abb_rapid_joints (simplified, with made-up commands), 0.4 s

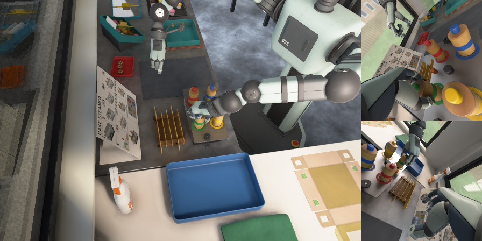R joints 128 35 36 78 21 -38 -79, 603 -223 198, -1 0 -100, 60 80 0, 24, tips 13 14 90, 14 65 91, 6 36 62, -8 34 55. L joints 113 19 53 81 24 -20 -74, 578 20 133, 1 0 -100, -47 88 0, 32, tips 12 -16 104, 20 -61 105, 5 -60 105, -9 -36 47. Torso joints 568. Base. Camera 968 436 929, -33 -46 -82, -84 54 4
T_ROB_R: MoveAbsJ [127.5,35.4,35.8,77.6,20.5,-38.1,-79.1], v10, fine, tool0;
T_ROB_R: g_MoveTo 23.7;
T_ROB_R: Set_thumb [13.3,14.2,89.9];
T_ROB_R: Set_index [13.7,64.7,91.1];
T_ROB_R: Set_middle [5.6,36.3,62.2];
T_ROB_R: Set_ring [-8.1,34.0,55.4];
T_ROB_L: MoveAbsJ [113.1,18.5,53.3,81.4,24.5,-20.0,-74.3], v10, fine, tool0;
T_ROB_L: g_MoveTo 31.6;
T_ROB_L: Set_thumb [12.3,-16.3,104.4];
T_ROB_L: Set_index [19.5,-61.1,105.4];
T_ROB_L: Set_middle [4.7,-59.9,105.4];
T_ROB_L: Set_ring [-8.9,-36.3,47.0];
Set_torso [567.8];
Set_base [0.0,0.0,0.0];

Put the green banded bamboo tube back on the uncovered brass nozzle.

T_ROB_R: MoveAbsJ [127.6,35.4,35.7,77.7,20.6,-38.0,-79.1], v10, fine, tool0;
T_ROB_R: g_MoveTo 23.9;
T_ROB_R: Set_thumb [13.4,13.4,90.3];
T_ROB_R: Set_index [14.3,65.1,91.1];
T_ROB_R: Set_middle [5.7,36.5,61.8];
T_ROB_R: Set_ring [-8.1,34.0,54.7];
T_ROB_L: MoveAbsJ [114.7,18.6,53.6,81.4,25.2,-21.2,-73.7], v40, fine, tool0;
T_ROB_L: g_MoveTo 39.8;
T_ROB_L: Set_thumb [12.3,-11.3,104.4];
T_ROB_L: Set_index [19.5,-67.1,105.4];
T_ROB_L: Set_middle [4.7,-65.8,105.4];
T_ROB_L: Set_ring [-8.8,-35.5,47.5];
